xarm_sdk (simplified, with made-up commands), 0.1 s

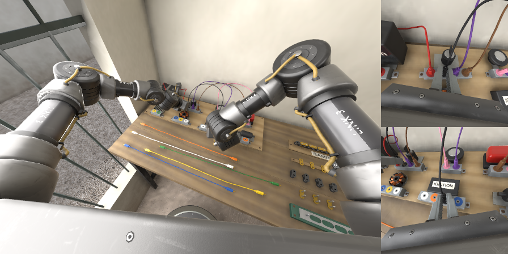R 544 -88 59, 75 6 -66, 7 -100 0, 11. L 717 75 60, 66 -37 -66, -49 -87 0, 11. Base. Camera 124 7 578, 63 5 -78, 8 -100 0
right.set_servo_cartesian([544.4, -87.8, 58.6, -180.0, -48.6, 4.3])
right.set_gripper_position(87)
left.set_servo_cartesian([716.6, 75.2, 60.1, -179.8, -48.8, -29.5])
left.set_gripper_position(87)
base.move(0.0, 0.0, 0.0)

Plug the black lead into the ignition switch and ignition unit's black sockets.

right.set_servo_cartesian([544.8, -87.7, 55.3, -179.9, -48.0, 4.2])
right.set_gripper_position(2)
left.set_servo_cartesian([716.8, 75.2, 56.4, -179.8, -48.4, -29.5])
left.set_gripper_position(2)
